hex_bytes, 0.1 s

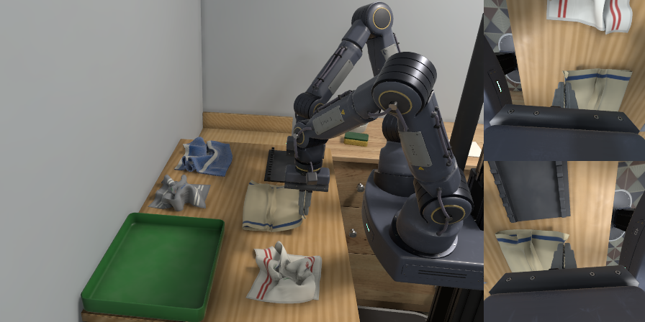R 200 645 1171, 0 100 0, 99 0 -13, 2. L 180 644 982, 0 100 0, -99 0 14, 2. Base. Camera 706, 1 46 89, 100 -2 0

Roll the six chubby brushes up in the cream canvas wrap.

8017E97D1800800800FFF8038187D2800800800FFF800800800
